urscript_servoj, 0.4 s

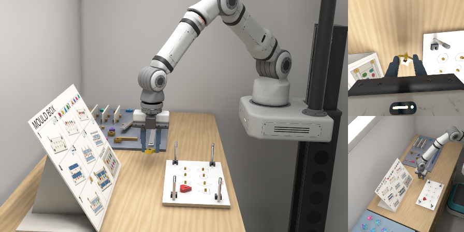R joints -42 49 87 0 44 -47, 513 412 67, 0 0 -100, -100 0 0, 33. Torso joints 586. Base. Camera 431 1720 537, 1 -96 -27, -100 -2 4
servoj([-0.7391, 0.8557, 1.5163, -0.0049, 0.7683, -0.8286])
rq_move(179)
set_torso([0.586])
set_base([0.000, 0.000, 0.0000])

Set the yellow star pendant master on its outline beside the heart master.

servoj([-0.9108, 0.8840, 1.4572, -0.0037, 0.7988, -1.1516])
rq_move(255)
set_base([0.000, 0.000, -0.0001])
